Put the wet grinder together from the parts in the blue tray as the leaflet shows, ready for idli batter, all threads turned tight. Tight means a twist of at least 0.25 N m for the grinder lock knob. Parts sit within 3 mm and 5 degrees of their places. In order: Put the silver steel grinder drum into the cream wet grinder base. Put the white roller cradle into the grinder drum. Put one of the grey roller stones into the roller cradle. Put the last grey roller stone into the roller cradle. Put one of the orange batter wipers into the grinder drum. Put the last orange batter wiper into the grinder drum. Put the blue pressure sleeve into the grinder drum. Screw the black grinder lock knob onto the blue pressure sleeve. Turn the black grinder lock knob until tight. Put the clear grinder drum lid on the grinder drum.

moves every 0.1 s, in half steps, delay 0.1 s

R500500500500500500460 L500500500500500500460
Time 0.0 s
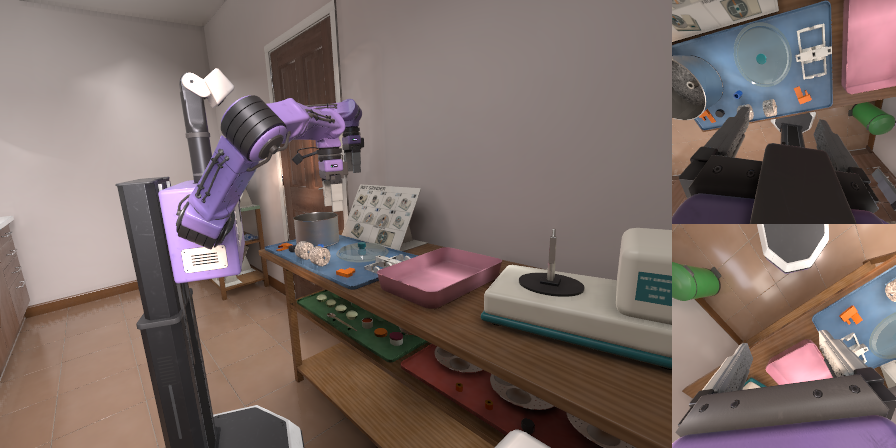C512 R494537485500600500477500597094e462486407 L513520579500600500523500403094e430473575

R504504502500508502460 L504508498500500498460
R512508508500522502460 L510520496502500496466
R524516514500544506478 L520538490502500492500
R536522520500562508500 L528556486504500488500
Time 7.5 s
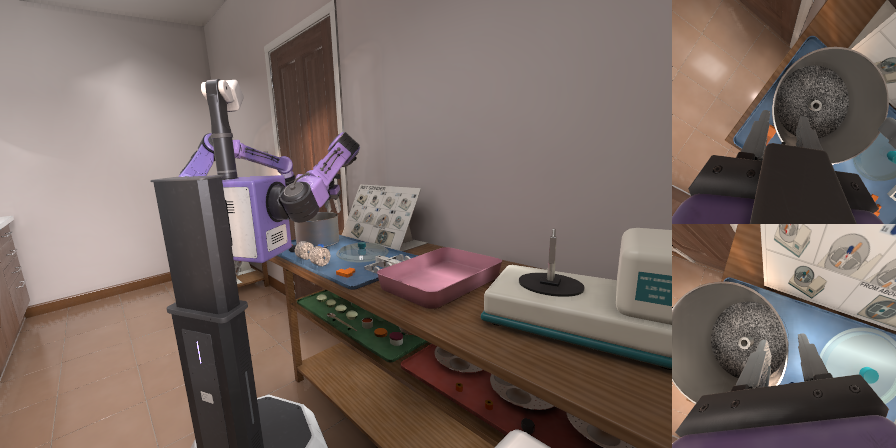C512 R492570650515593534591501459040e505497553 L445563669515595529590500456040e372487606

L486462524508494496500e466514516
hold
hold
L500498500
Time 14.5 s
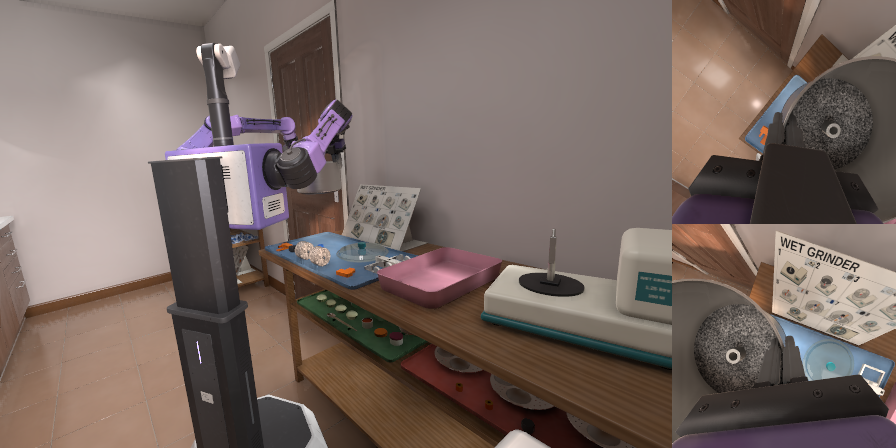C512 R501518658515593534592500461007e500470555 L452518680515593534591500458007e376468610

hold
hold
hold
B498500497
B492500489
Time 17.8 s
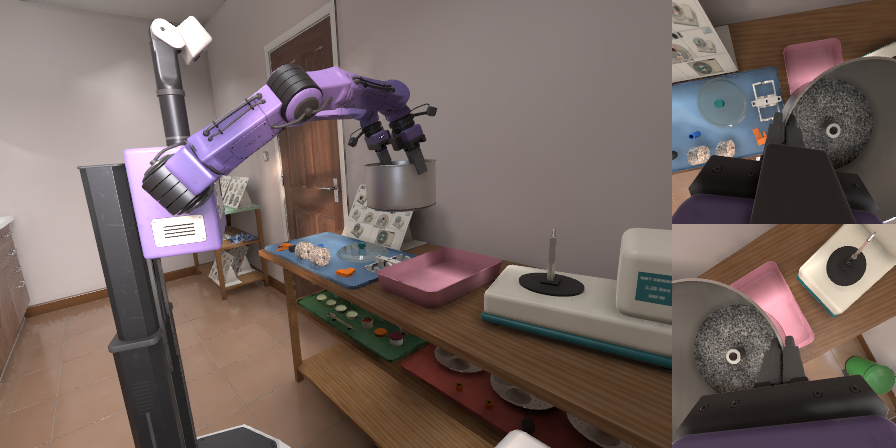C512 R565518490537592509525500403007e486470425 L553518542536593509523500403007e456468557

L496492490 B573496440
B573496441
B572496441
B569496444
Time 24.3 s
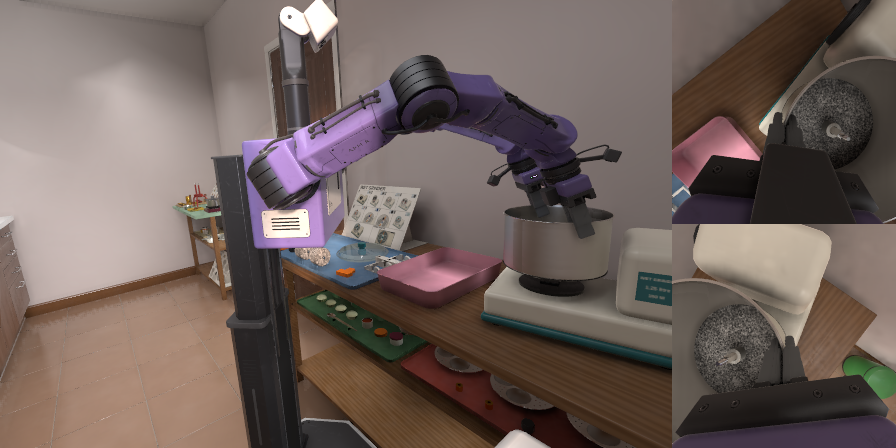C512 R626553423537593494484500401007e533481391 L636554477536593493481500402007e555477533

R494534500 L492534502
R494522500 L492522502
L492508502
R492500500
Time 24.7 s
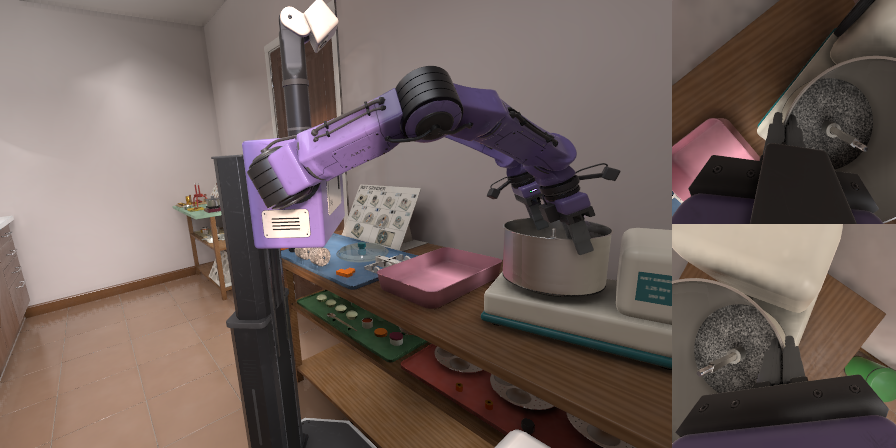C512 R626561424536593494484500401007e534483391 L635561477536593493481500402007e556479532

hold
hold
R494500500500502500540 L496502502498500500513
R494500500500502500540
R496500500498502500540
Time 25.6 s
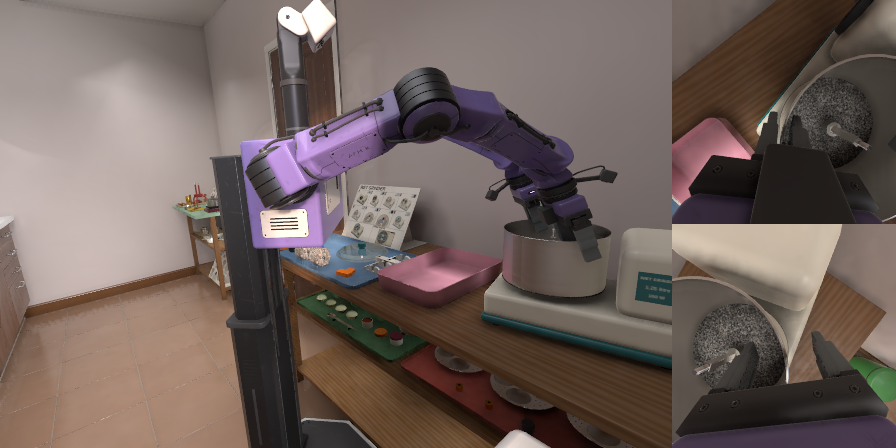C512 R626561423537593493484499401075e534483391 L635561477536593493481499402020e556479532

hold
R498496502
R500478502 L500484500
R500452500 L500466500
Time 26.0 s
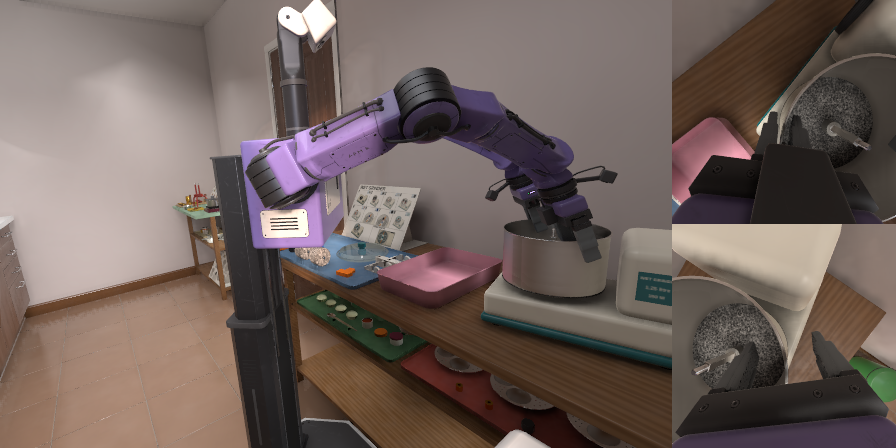C512 R625561423537593493484499401075e534483391 L635561477536593493481499402020e556479532

R492414496500496502500 L500432500e490478510
R478386492502488504500 L494406502e484468516
R444398479500468510500 L474402522502500506500
R406438463500444518500 L449418547502500510500
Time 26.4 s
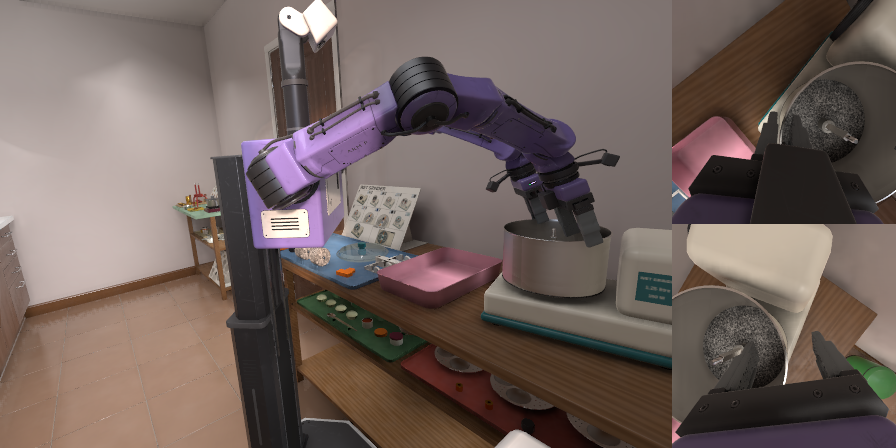C512 R624547423536593495487499401075e530476388 L635550477536593492481499402020e554474535

R375492448496426524500e427474399 L423450573504500516500
R363528442496420526500 L407476587504500520500
R369568442494422524500 L399492597504500522500
R381602447492430524500 L395500601504498524500e449472599
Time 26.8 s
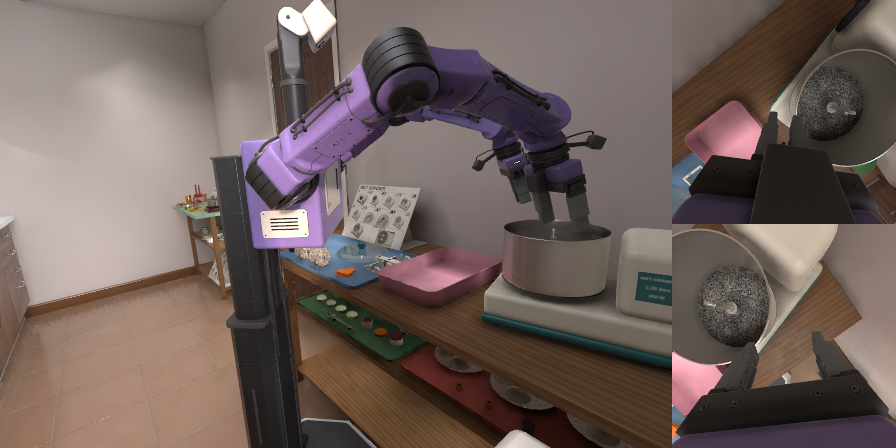C512 R605545415525597505526498403075e518473372 L623542488529596494481500402020e547465548

R395628453490436520500 L395500603504498524500e447480599
R405642457490442518500 L395502603504498524500e445488597
R409646457490446516500 L395502601504500524500e439492593
R411646457490448514500 L393502601504500524500e435498589
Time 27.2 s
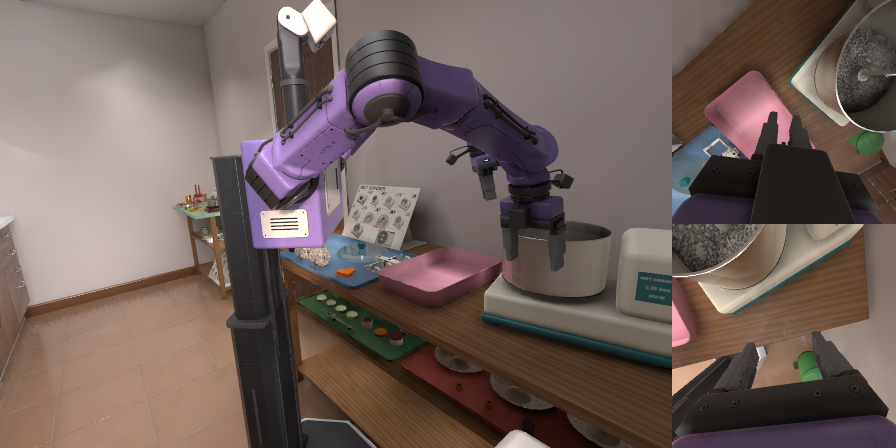C512 R588565407512599507559498419075e514480363 L607541505517598496482500402020e538462564

R411644457488448512500 L397500595506500522500e435502583
R417638459488450510500 L405500589506498522500
R430616465490458510500 L421500573504498518500
R446590473492468508500 L441502557504498516500
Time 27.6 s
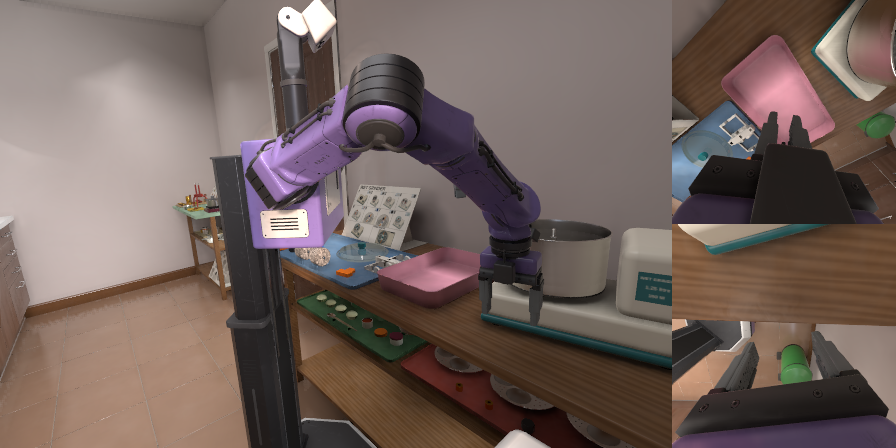C512 R574588401504600502580498439075e514487360 L591541520506600499482500402020e528463578

R468554482494480504500 L462502534502500510500
R484528490
R496508496 L492500506
hold
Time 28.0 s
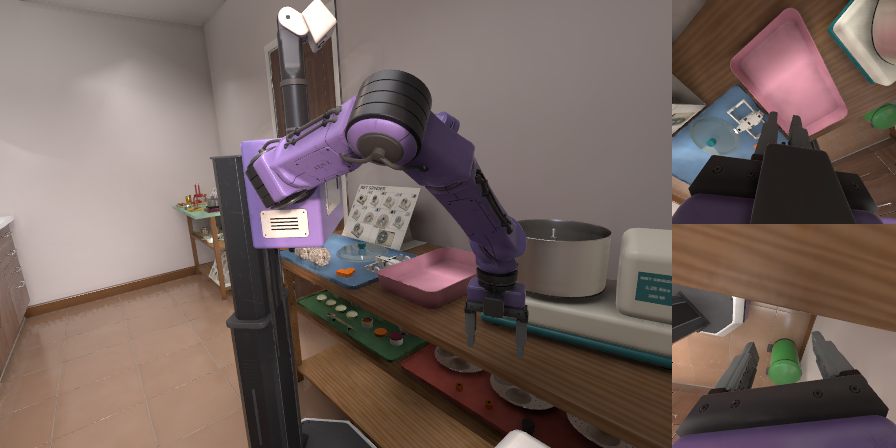C512 R568598398501600500586499449075e515490360 L585541526501600500482500402020e524464581

hold
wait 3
R502502500 L502502500
R504502500 L504504500
R504502500
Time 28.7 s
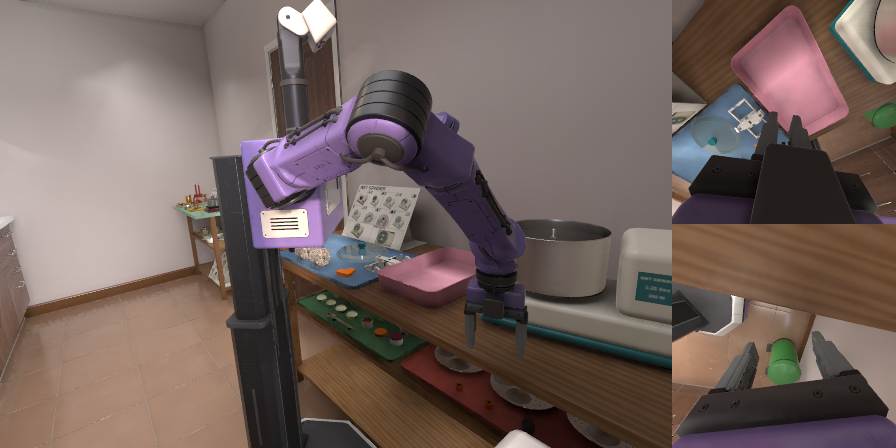C512 R568598398501600500586499449075e515490360 L585542526500600500482500402020e524464581

L504502500
hold
R500500500
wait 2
B497500504
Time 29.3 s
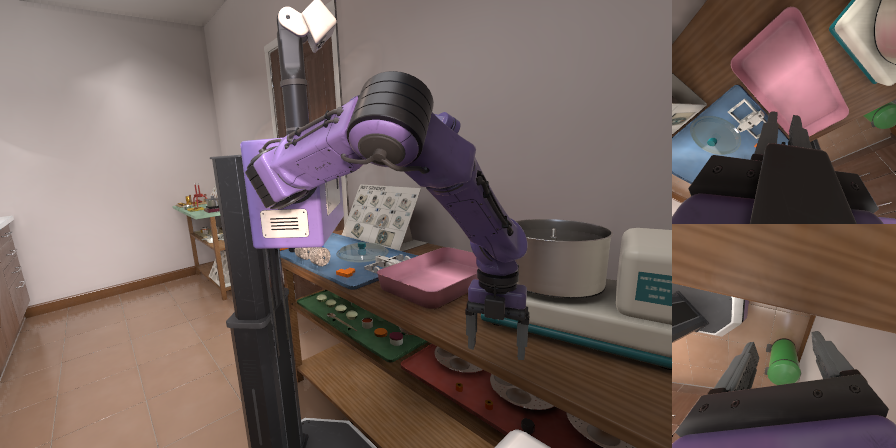C512 R569598398501600500586499449075e515490360 L585542526500600500482500402020e525464580

B490500514
B480500527
R496496504 L492498506 B470499537
R494494506 B461499544
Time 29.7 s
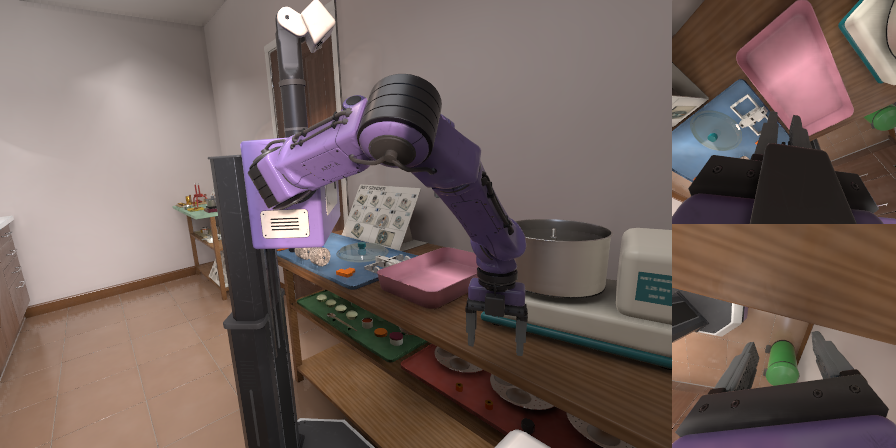C512 R570599403501600500589499454075e518490363 L580542533500600500488500401020e516464584

B454499553
B448498562
L498498498 B444498571
R500500502 B442498575
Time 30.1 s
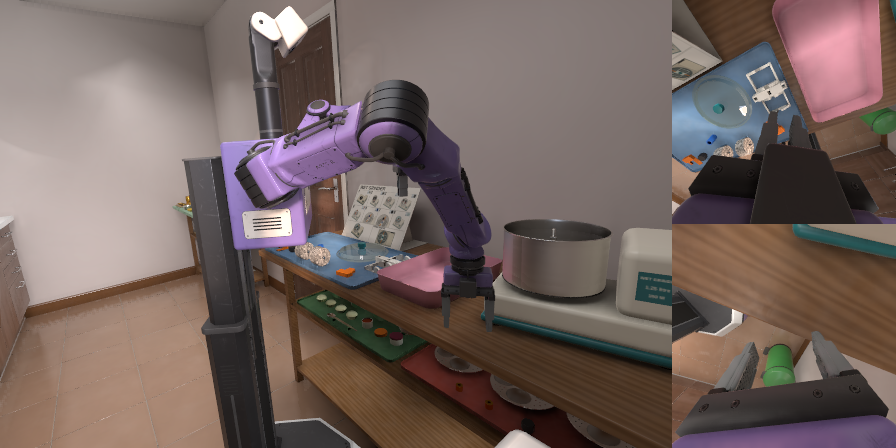C512 R561598427501600500596499472075e518490379 L545542556500600500507500400020e467464594

L496498502 B442498576
B444497578
B447498575
L502500498 B452498568
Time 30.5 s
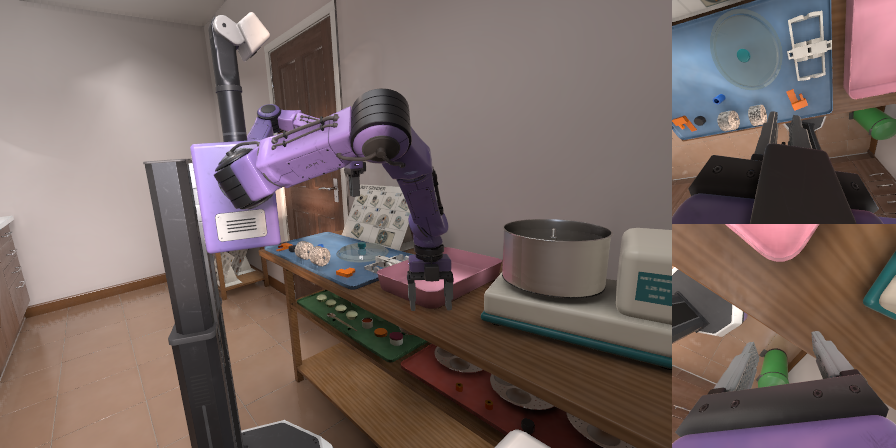C512 R548598448501600500600499490075e516490391 L508542571501600500525500403020e431464595

B458499558
B466499550
R504502498 B475500536
R504502498 L506502500 B484500523
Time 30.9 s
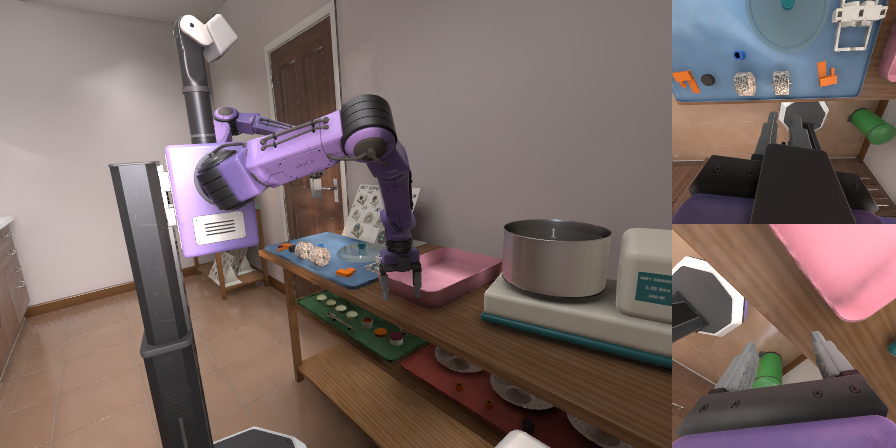C512 R534598464501600500600499507075e512490403 L474542579501600500541500409020e394464589

L508502500
R504502496 L510502498 B499501505
hold
B502501504
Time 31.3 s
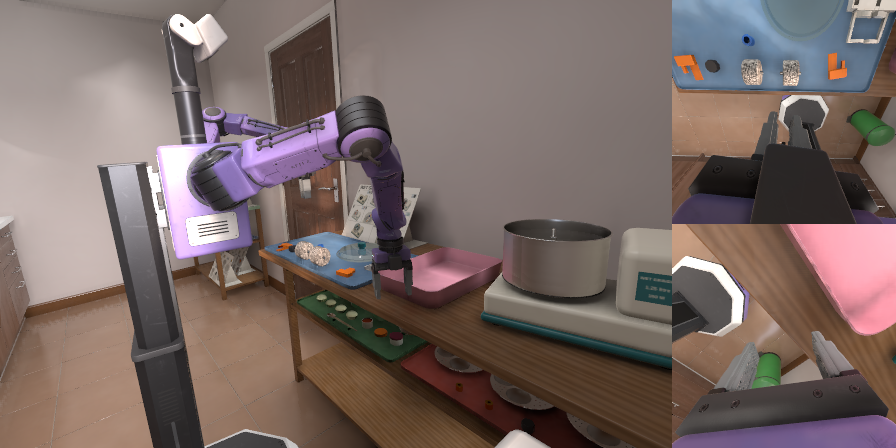C512 R531598467501600500599499511075e511490404 L467542579501600500545500411020e386464587

B502501505
B502501505
B501501505
B502501505
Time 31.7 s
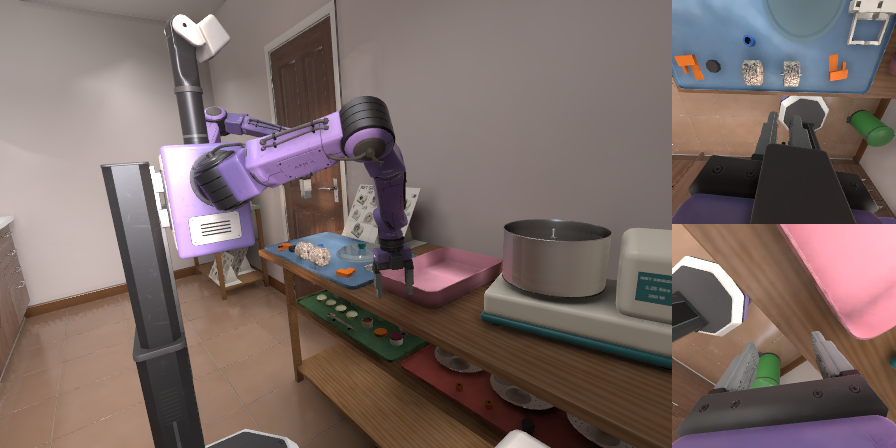C512 R531598468501600500599499512075e512490406 L466542580500600500546500411020e386464587

B502501505
B503501505
B503501506
B503501507
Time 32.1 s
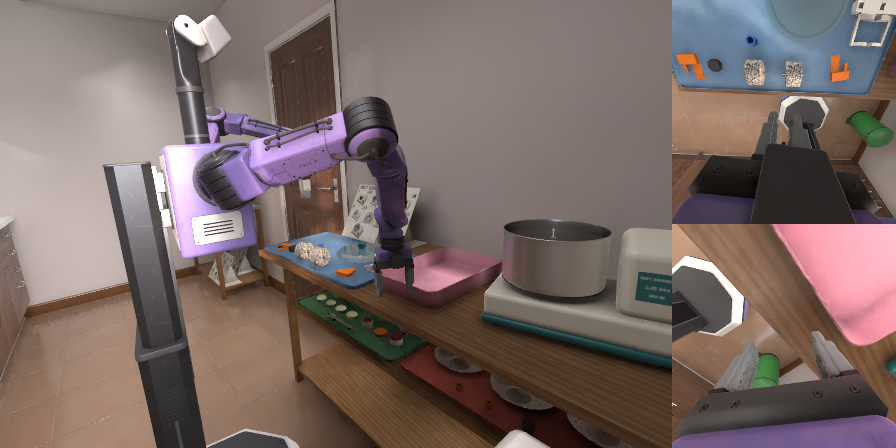C512 R532598471501600500599499513075e514490408 L466542582500600500547500412020e385464587

B503501507
R500500500 B503501507
B504501507
B504501508
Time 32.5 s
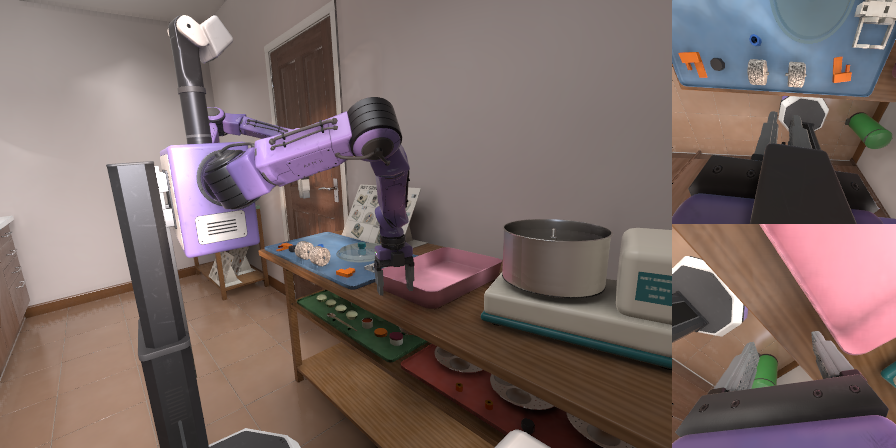C512 R533598474501600500599499515075e516490411 L464542584500600500549500413020e383464587

B504501508
B504501509
B504501509
B504501509
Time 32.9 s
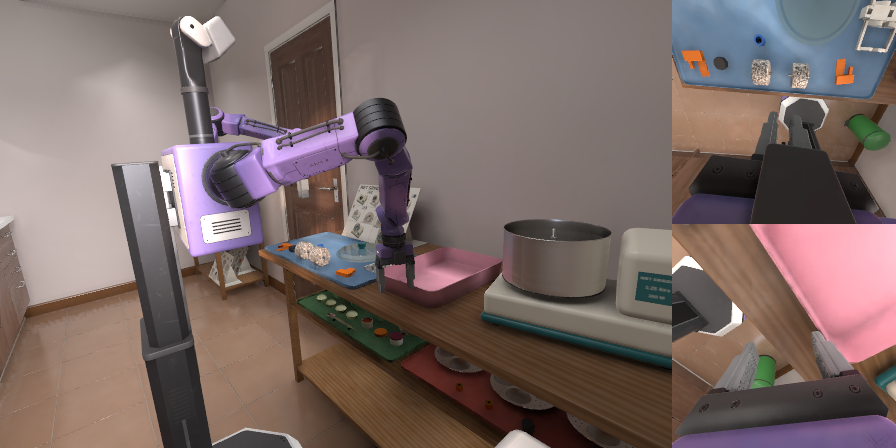C512 R535598478501600500598499518075e519490415 L463542586500600500551500414020e382464588

B504501509
B504501509
B505501510
B505501509
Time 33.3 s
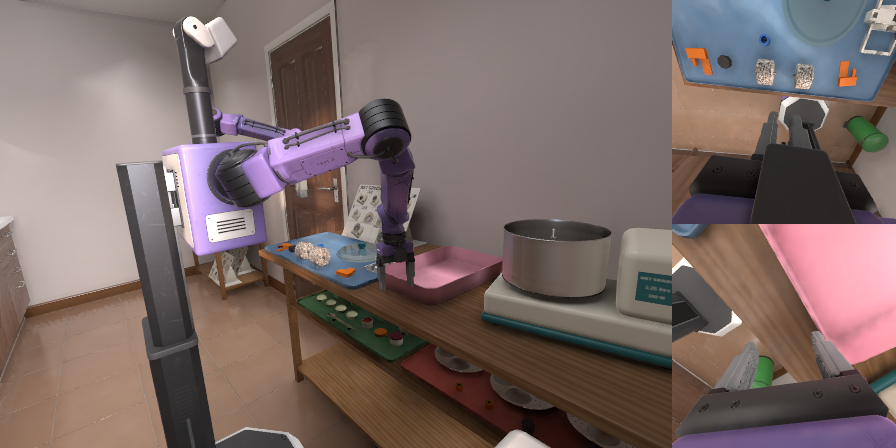C512 R536598482501600500598499520075e522490419 L461542588500600500553500415020e380464588

B505501509
B504501509
B504501510
B504501510
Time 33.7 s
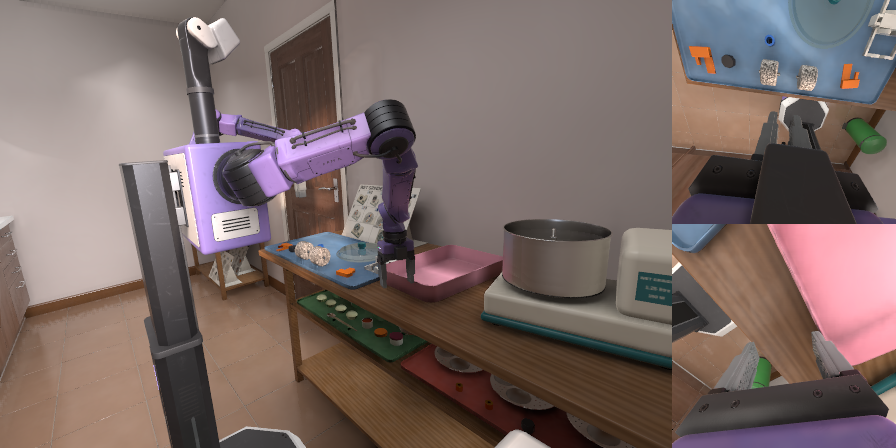C512 R537598486501600500597499523075e524490422 L460542591500600500555500417020e379464588

B504501509
B504501509
B504501508
B504501508
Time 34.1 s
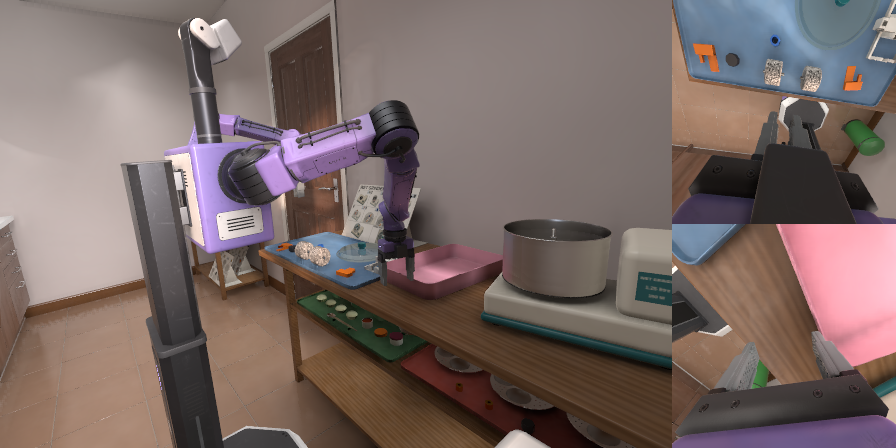C512 R538598491501600500597499526075e527490427 L458542593500600500558500418020e377464588

B503501507
B503501508
B503501508
B503501507
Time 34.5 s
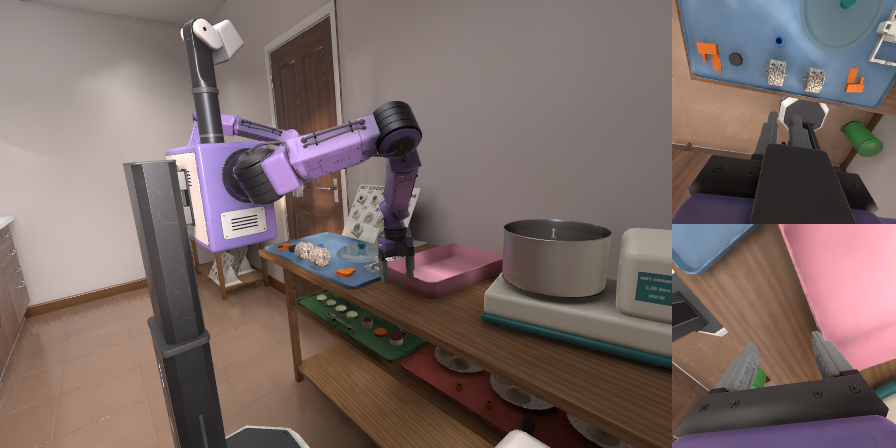C512 R538598495501600500596499528075e529490431 L456542595500600500559500420020e375464589

B503501505
B503501505
B502501506
B502501505
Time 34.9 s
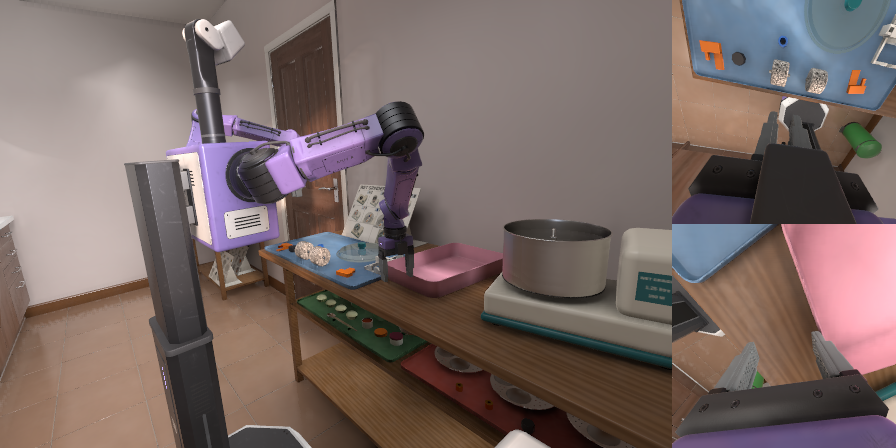C512 R539598498501600500596499529075e531490433 L455542597500600500561500420020e374464589

B502501505
B502501504
hold
B501501502
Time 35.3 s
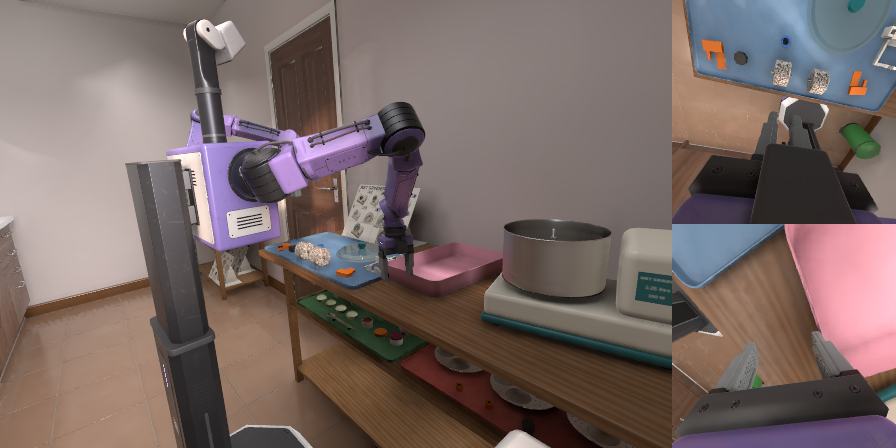C512 R539598500501600500595499530075e532490435 L454542598500600500562500421020e374464589

hold
hold
B503501507
B510501522
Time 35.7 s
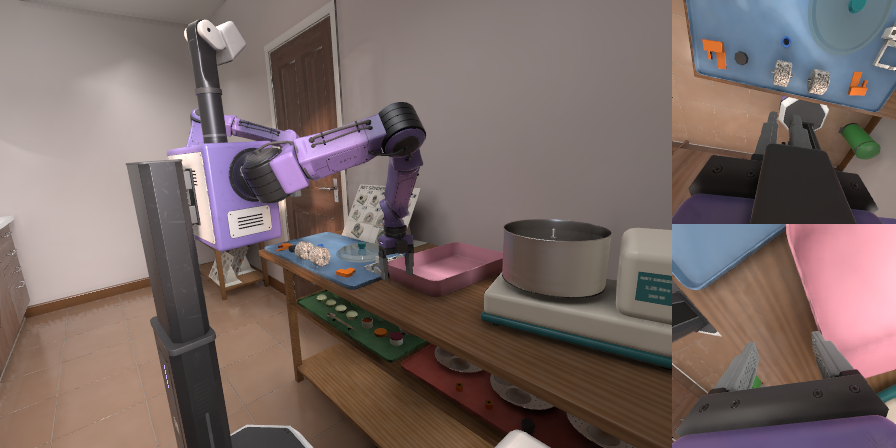C512 R539598500501600501595499531075e532490436 L454542598500600500562500421020e373464589

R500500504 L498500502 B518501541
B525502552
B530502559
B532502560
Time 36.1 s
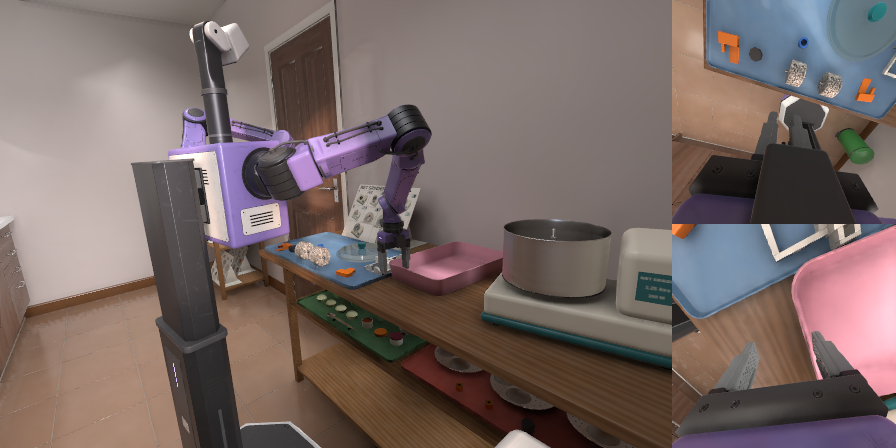C512 R540598523501600501590499543075e543490462 L442542608500600501572500431020e362464588

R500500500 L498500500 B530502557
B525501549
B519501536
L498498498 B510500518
